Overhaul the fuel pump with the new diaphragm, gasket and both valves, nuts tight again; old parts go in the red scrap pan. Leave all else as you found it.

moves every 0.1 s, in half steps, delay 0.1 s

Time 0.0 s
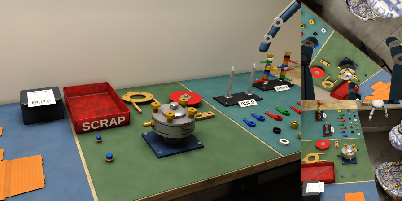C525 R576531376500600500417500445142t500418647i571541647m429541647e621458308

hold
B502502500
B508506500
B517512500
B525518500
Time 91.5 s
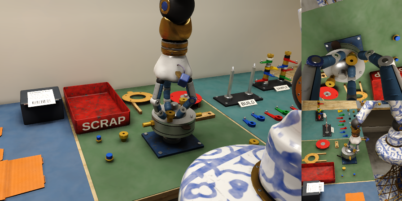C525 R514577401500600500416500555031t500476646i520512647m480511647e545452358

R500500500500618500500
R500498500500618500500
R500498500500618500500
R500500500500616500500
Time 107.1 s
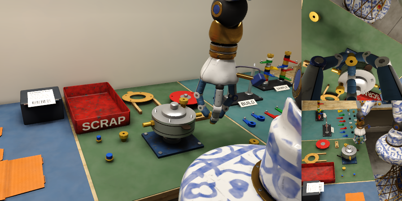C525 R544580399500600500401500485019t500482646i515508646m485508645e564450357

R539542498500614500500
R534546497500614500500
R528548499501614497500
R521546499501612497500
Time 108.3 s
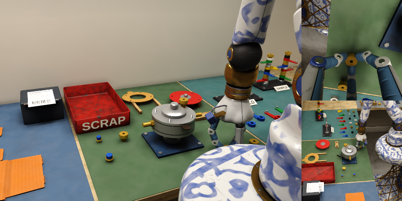C525 R554602399500600500487500599019t500482646i515508646m485508646e556460377

Rt500510495
Rt500508496i492494495m507495496
Rt500503499i497498499m502498499
Rt500499500i501500500m500501500
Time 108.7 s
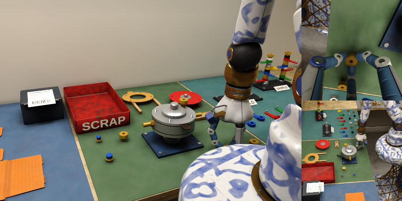C525 R554602399500600500486500599020t500481646i515509646m485508646e556460377

Rt500499500i501500500m499501500
Rt500498500i501501500m498501500
Rt500498500i502501500m498501500
Rt500497500i503502500m497501500
Ri504502500m497502500
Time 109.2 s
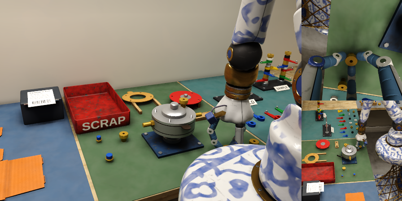C525 R554602399500600500486500599026t500478646i518510646m482510646e556460377

hold
Rt500499500i502501500m498502500
R500494500i501501500
R500466500
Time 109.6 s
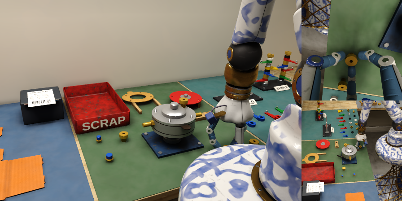C525 R554601399500600500486500599032t500476646i521512646m480512646e556460376

R500440500500506500500
R498440501500534500500
R495454503498566501500
R488456510498592501500
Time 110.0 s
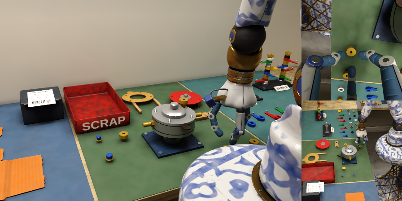C525 R553590399500600500511500599032t500476646i521512647m479512646e556453364

R480452518500608500500
R473452525500614500500
R466454529500614500500
R463458534500614500500
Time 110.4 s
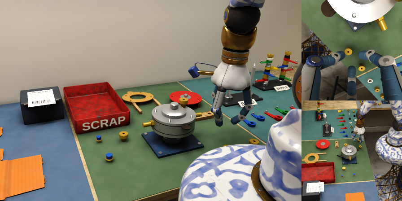C525 R549580403500600501575500567032t500476646i521512647m479512646e552451357

R459462536500614500500
R457466537500616500500
R456470538500614500500
R454476540500614500500
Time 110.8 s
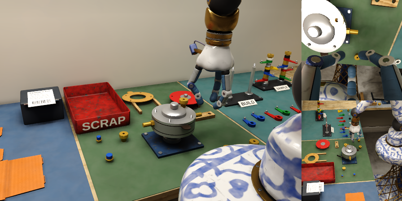C525 R538571412500600501597500477032t500476646i521512647m479512646e545451354

R452482541500614500500
R454490542500616500500
R457498537500614500500
R468512528500602500500e445526514
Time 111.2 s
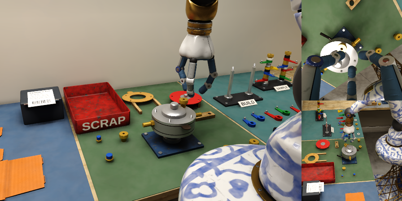C525 R528569421501600500546500411032t500476646i521512647m479512646e535455358

R480524518500582500500e434530509
R491536508502548499500e439530509
R497542502503516501500e457526511
R500528500501502502500
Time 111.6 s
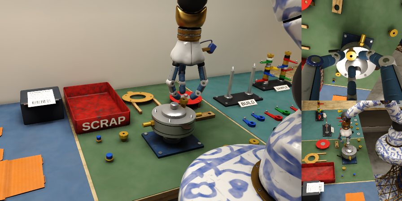C525 R526575423501600500509500400032t500476646i521512647m479512646e525460360

hold
hold
hold
R500502500500496500500t500504500i496498500m503498500
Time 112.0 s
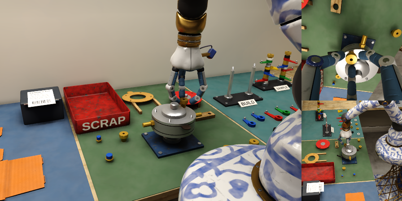C525 R526577423500600501508501400032t500476646i521512647m479512646e523462361

R500502500500492500500e492504498
R500502500500488500500t500504500i496497500e489506498
R500500500500486500500t500504500i496497500m503498500
R503500501500484500500t500499500i496498500m503498500
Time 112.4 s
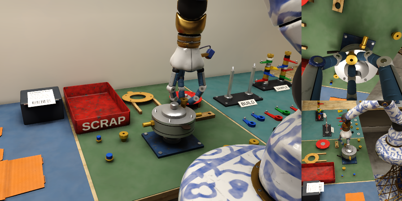C525 R526578423500600501516501401024t500480647i517510647m482510646e522462361

R502500499500476500500t500499500i499500500m503498501
R500500500500440500500t500503499i497498499m501499500
R500498500500402500500t500508498i492495496m506497497
R500498500500386500500t500511496i488492493m510495494
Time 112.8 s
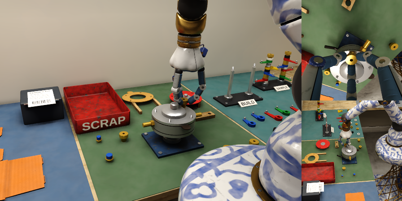C525 R526578423501600500557500418021t500481647i515510647m484508646e525461362

R500498500500382500500t500511495i487490492m512494493
R500498500500380500500t500512494i485489491m513493493
R499498498501380502500t500513494i484488490m515493492
R499498498501382502500t500514493i482487488m517492490
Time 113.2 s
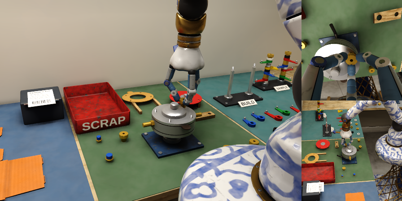C525 R526578423500600501600500493019t500482646i514510646m485508645e532459364

R499498498500384500500
R499498498500382500500
R499498498498380501500m516491491
R501498497498380501500
